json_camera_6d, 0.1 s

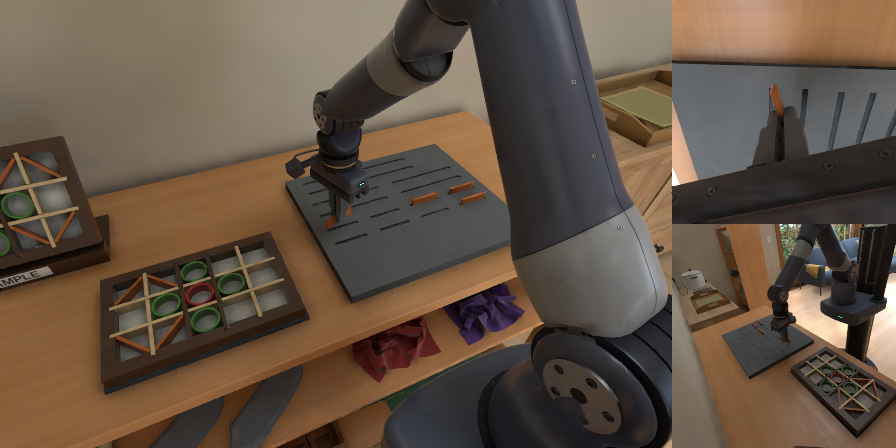R 5 -19 783, 0 73 68, -68 -50 54, 5. Base. Camera 605, 0 -73 -68
{"arm": {"position": [0.005, -0.019, 0.783], "rotation": [-0.738, 0.460, -0.494, -0.675, -0.504, 0.538], "gripper": 0.005}, "base": [0.000, 0.000, 0.000]}

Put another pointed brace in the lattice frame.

{"arm": {"position": [-0.046, -0.007, 0.770], "rotation": [-0.675, 0.498, -0.544, -0.737, -0.464, 0.490], "gripper": 0.000}, "base": [0.000, 0.000, 0.000]}
